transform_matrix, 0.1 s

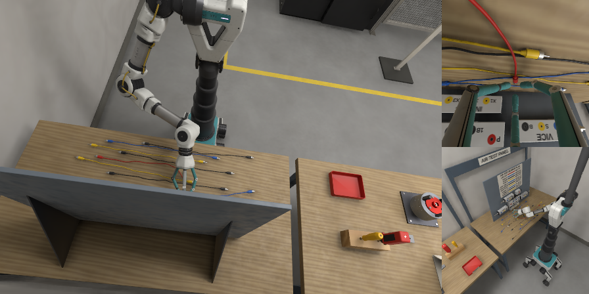R 619 -24 840, 72 10 -68, 23 90 37, 25, tips 0 -19 200, 17 9 200, -17 9 200. Base. Camera 911 23 1964, -45 7 -89, -10 99 13
matrix: -0.651 0.227 0.725 0.619 0.421 0.902 0.096 -0.024 -0.632 0.368 -0.682 0.840; gripper: 0.025; thumb: 0.000 -0.019 0.200; index: 0.017 0.009 0.200; middle: -0.017 0.009 0.200
base: 0.000 0.000 0.000

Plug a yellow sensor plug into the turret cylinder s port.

matrix: -0.650 0.226 0.725 0.622 0.421 0.902 0.096 -0.023 -0.632 0.368 -0.682 0.823; index: 0.017 0.010 0.200; middle: -0.017 0.010 0.200
